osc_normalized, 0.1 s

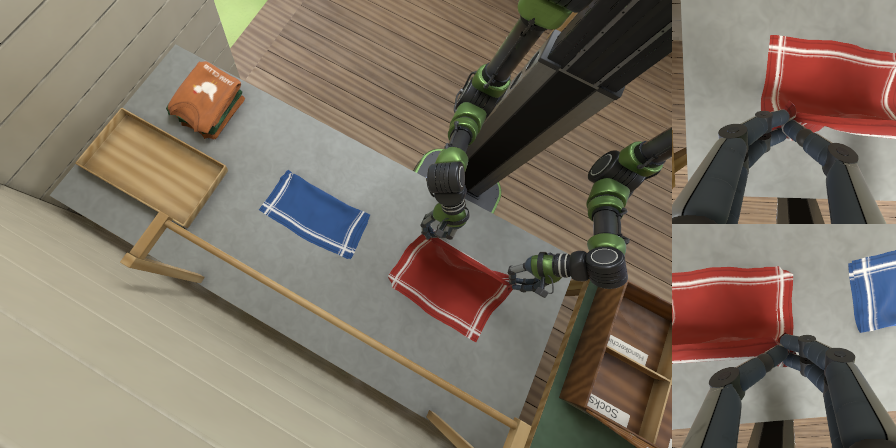R 513 -141 178, 29 0 -96, -2 -100 0, 0, tips 0 -5 142, 12 5 144, -12 5 145. L 517 137 179, 29 -1 -96, -2 -100 0, 0, tips 0 8 145, 12 -3 146, -12 -3 146. Base. Camera 867 -321 1157, -23 -8 -97, -50 87 5

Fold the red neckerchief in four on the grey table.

[-0.045, 0.004, -0.033, 0.007, 0.012, 0.001, 0.99, 0.000, 0.000, 0.000, 0.000, 0.000, 0.000, 0.000, 0.000, 0.000, -0.046, -0.001, -0.030, 0.003, 0.008, 0.000, 1.00, 0.000, 0.000, 0.000, 0.000, 0.000, 0.000, 0.000, 0.000, 0.000, 0.000, 0.000, 0.000]
